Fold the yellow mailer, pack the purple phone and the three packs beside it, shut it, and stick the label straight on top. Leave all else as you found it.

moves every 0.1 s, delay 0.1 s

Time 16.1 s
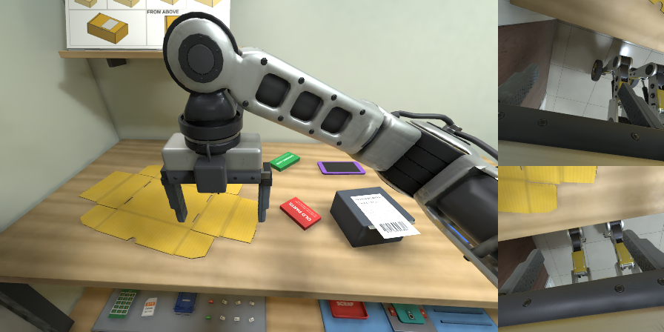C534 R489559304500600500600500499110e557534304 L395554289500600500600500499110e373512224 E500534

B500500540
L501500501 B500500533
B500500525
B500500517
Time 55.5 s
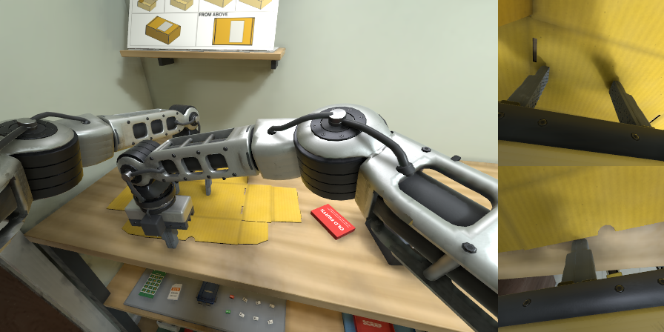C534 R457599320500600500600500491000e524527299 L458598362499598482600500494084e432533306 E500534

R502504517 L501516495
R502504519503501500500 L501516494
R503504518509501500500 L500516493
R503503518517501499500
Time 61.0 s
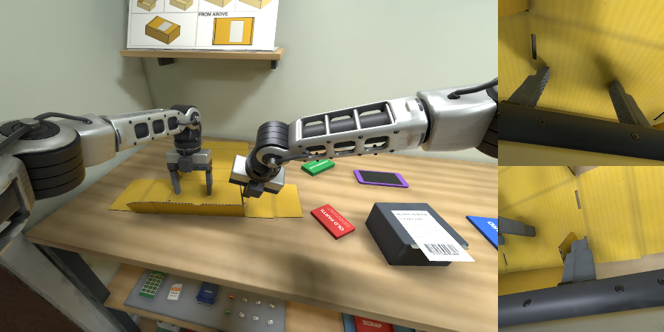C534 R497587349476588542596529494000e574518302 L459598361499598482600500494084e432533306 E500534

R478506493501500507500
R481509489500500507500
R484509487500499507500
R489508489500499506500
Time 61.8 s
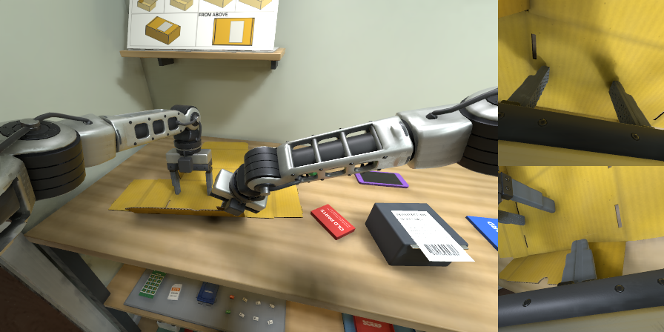C534 R484591342462582543589545495000e572523303 L459598361499598482600500494084e432533306 E500534

R524479519499500489500
R528474513499500488500
R525475504499500489500
R516480511499500489500
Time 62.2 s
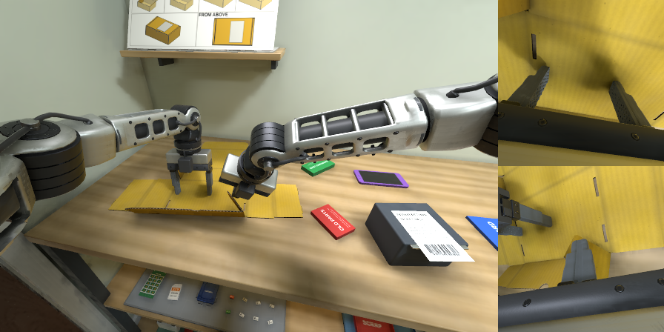C534 R493583346472586543594534494000e574516301 L459598361499598482600500494084e433533306 E500534

R507486523499500490500
R501493519499500494500
hold
hold
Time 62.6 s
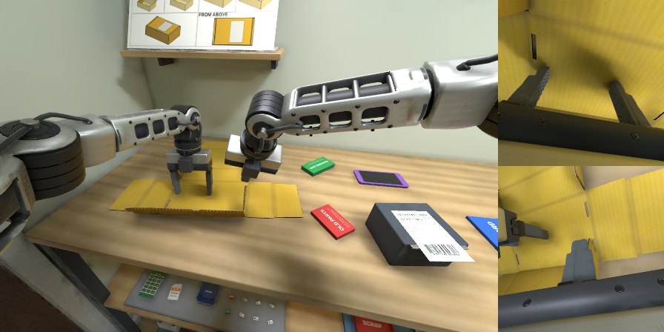C534 R497576351483589542598521494000e571512301 L459598361499598482600500494084e433533306 E500534

R499502502
R499502503500500500514
R502500516503501497511
R505499532507501494509 L498516500499500500500
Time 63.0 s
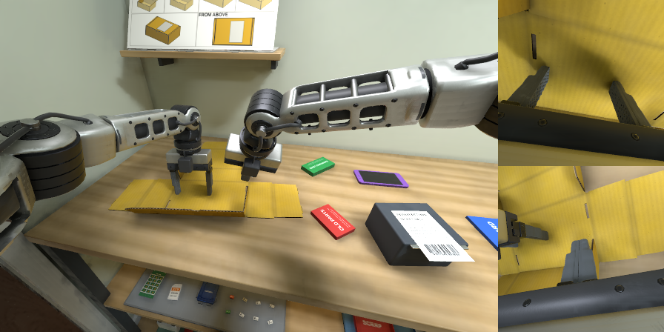C534 R497576352483589542598521494013e571511301 L459598361499598482600500494084e432533306 E500534

R506499545509501492500
R505501551509501491507
R502504552506501491500 L498516500500500500500
R500509550502501493504 L498516500501500500500
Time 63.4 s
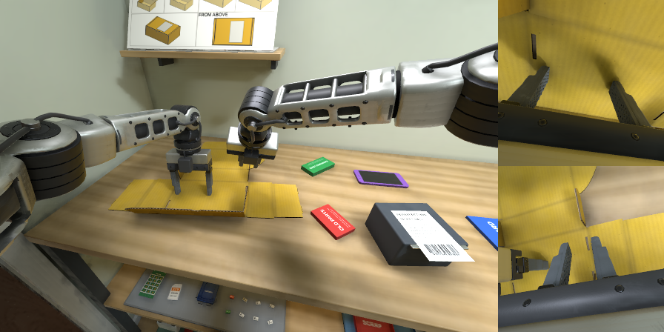C534 R500575368493585552599511495028e563513303 L459598361499598482600500494084e433533306 E500534

R499510543501500494500 L498516500502500500500
R498509534501500496500 L497517500503500500500
R498506524500500497500 L497517500506500500500
R499505517500500498500 L497517500508500500500
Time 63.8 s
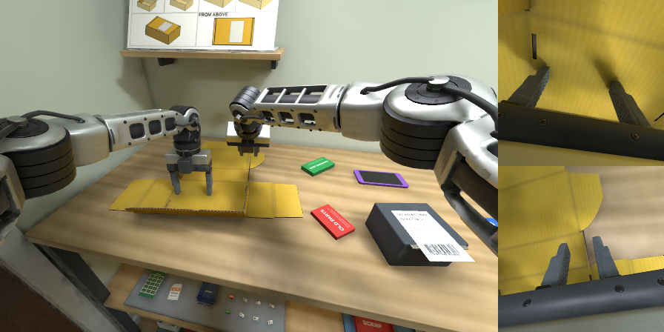C534 R500578386501584554600502494032e548522305 L459598361499599486600500494084e429532306 E500534

R499504510 L497517500508500500500
R499504505500500500505 L497517500508500500500
L497516500508500500500
R500502502500500500496 L496516500508500500500
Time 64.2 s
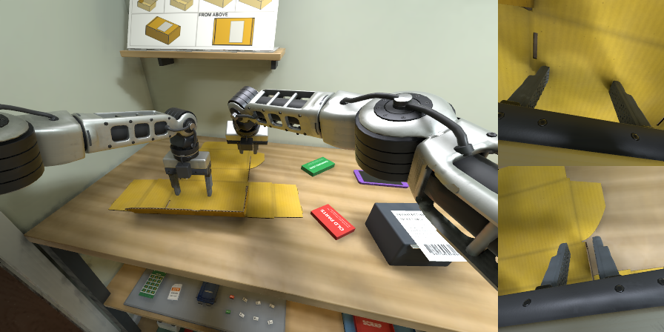C534 R500579390503584554600500494038e543526305 L459599361500600500600500494084e420529303 E500534

L496516500507500500500e488498495
L496516500506500500500
R499502502 L497516500504500500500
hold
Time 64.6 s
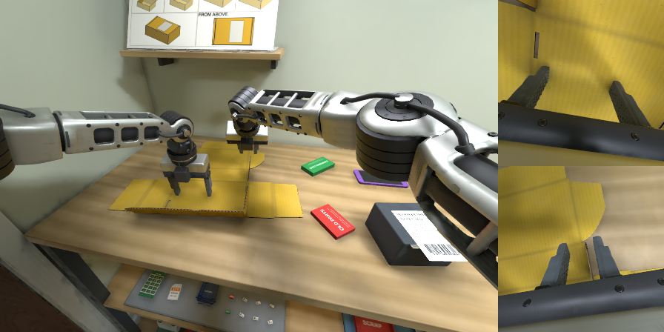C534 R500579390503584554600500494034e543525305 L459598361501599511600500494084e415526301 E500534

hold
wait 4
R499503502
hold
hold
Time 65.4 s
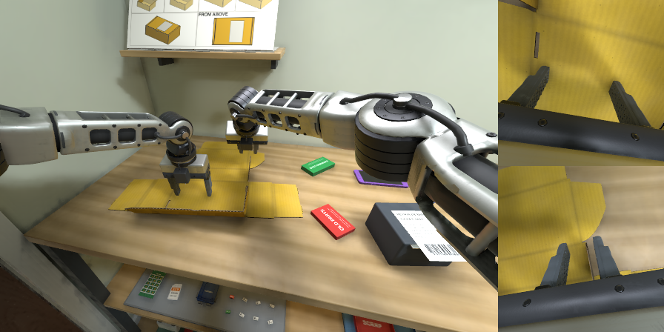C534 R500579390503584554600500494034e543525305 L459598361501599513600500494084e415526301 E500534

hold
R500512501499500499503
R500521501499500499496
R500526501
R500524502500501500500
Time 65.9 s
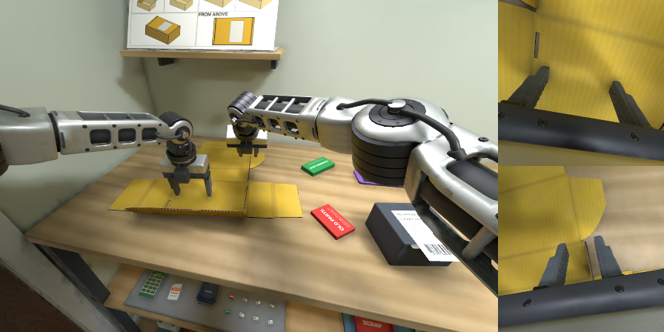C534 R500583390503584554600500494035e542528305 L459598361501599513600500494084e415526301 E500534

R500516502
hold
hold
R499502501500500500497
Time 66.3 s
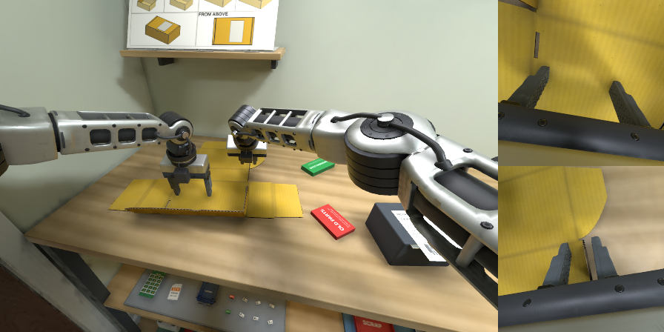C534 R500589390504584554600500493030e542531305 L459598361501599513600500494084e415526301 E500534

hold
hold
R500501502500500500497
hold
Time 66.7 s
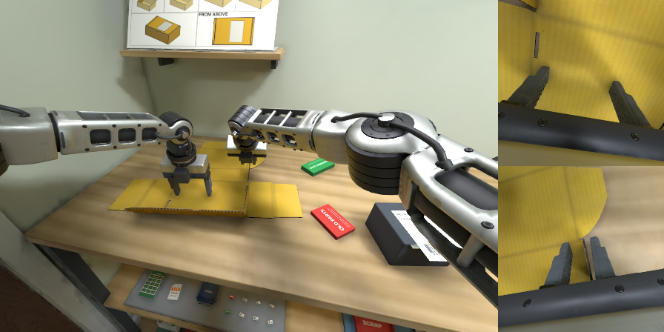C534 R500589390504584554600500493027e542531305 L459598361501599513600500494084e415526301 E500534

R500502502499500500497
hold
R499502501500500500497
R499502501
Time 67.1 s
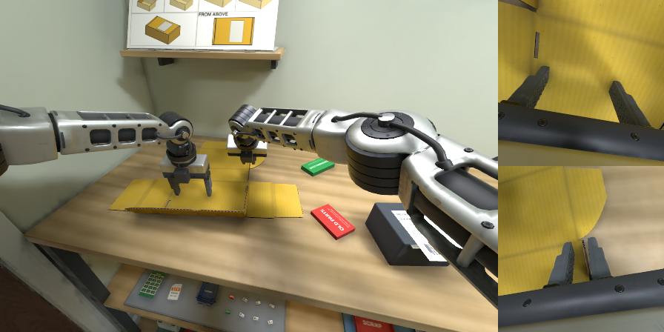C534 R500589390504584554600500493021e542531305 L459598361501599513600500494084e415526301 E500534

R500502502500500500497
hold
R499502502499500500497
hold
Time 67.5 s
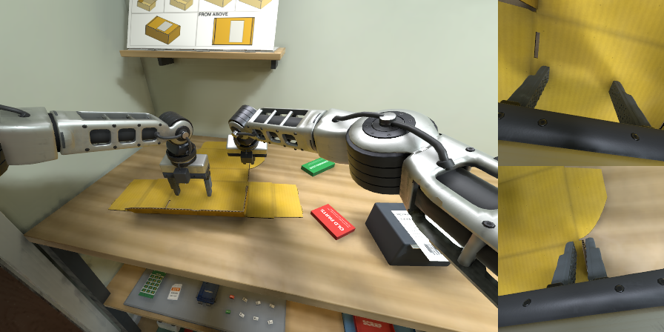C534 R500589390504584554600500493015e542531305 L459598361501599513600500494084e415526301 E500534

R499502501500500500497
hold
R500502502500500500497
hold
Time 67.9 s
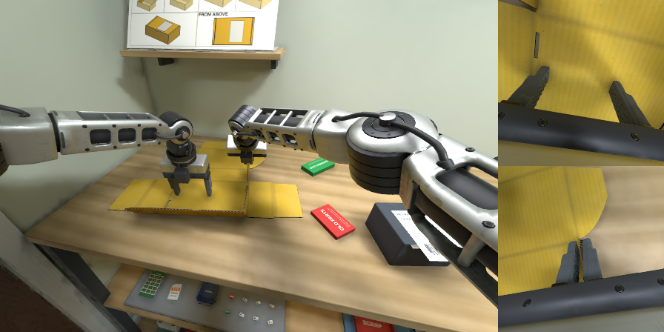C534 R500589390503584554600500493007e542531305 L459598361501599513600500494084e415526301 E500534

hold
R499502501
R499499499499500500500
R498496495
R498492490498500500500
